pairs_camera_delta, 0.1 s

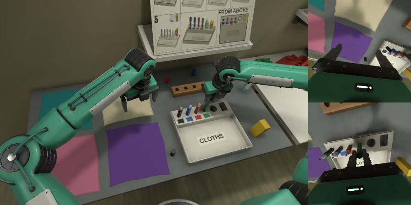R 253 -11 839, -8 53 85, 96 -18 20, 20. L -55 3 715, -6 57 82, 90 -32 29, 110. Base. Camera 1601, 6 -57 -82

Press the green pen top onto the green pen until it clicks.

R: position x=-1 y=+0 z=+0 rotation rx=+0.4 ry=+0.0 rz=+0.1 grip=+14 | L: position x=+0 y=+0 z=+0 rotation rx=+0.1 ry=+0.0 rz=+0.0
